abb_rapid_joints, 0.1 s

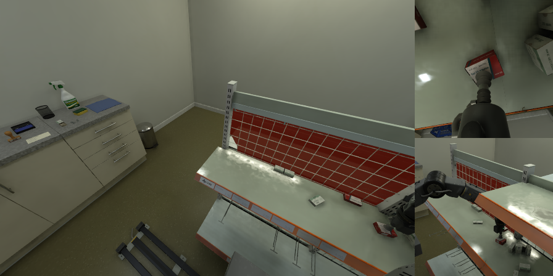R joints 39 52 14 69 -15 58 -23, 576 -321 32, 2 -4 -100, -1 -100 4, 0. Torso joints 512. Base. Camera 13 197 679, 66 40 -63, 52 -85 0
MoveAbsJ [39.3,52.4,13.7,69.4,-14.7,57.7,-22.9], vmax, fine, tool0;
g_MoveTo 0.0;
Set_torso [512.3];
Set_base [0.0,0.0,0.0];

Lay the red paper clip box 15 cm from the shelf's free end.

MoveAbsJ [39.5,53.6,13.9,69.4,-15.4,56.4,-22.5], vmax, fine, tool0;
Set_base [0.0,-0.2,0.0];
